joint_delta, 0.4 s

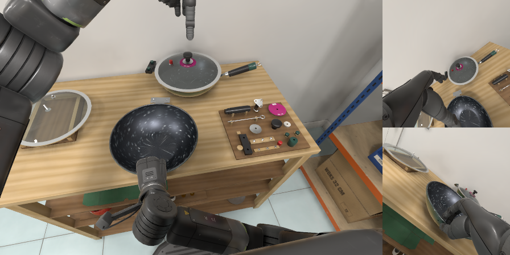R joints 10 3 -68 118 -39 -89 54, 324 72 85, 34 3 -94, 94 9 34, 0, tips 18 40 124, 26 54 127, 6 50 124, -10 43 56, -22 42 51. L joints 99 -3 -59 75 52 -110 63, 498 -76 448, 0 0 -100, -100 0 0, 96, tips 15 12 123, 23 -106 124, 6 -106 125, -10 -40 66, -22 -39 60. Torso joints 385. Base. Head -10 52. Camera 66 -14 630, 60 -11 -79, -17 -98 0

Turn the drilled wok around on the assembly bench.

R500501500500502501498503t500497500i500504500m500503500r500499500l501500500 Lt500500500i500500500r500500500l500499501 B500500500
